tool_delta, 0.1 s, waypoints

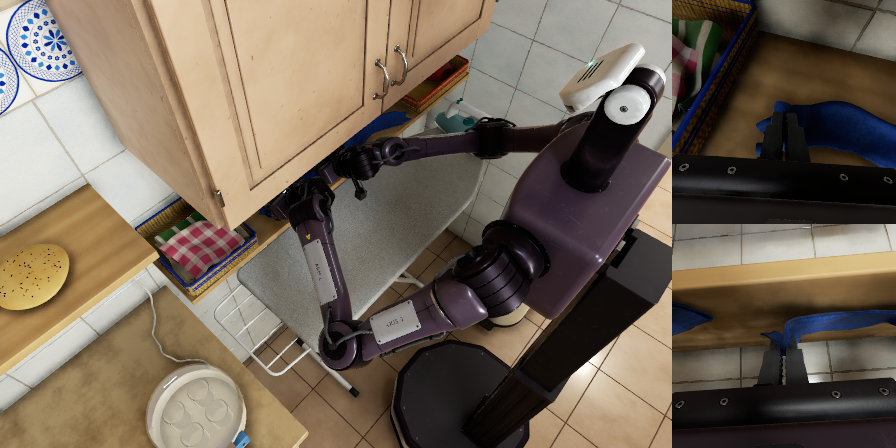R -67 967 890, -57 63 53, -68 0 -74, 3. L -192 965 768, -65 63 42, 54 0 84, 3. Base. Camera 2140, -1 81 58, 100 2 0

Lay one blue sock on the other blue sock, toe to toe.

R494493495500503500501 L506506495500497500501 B500500500
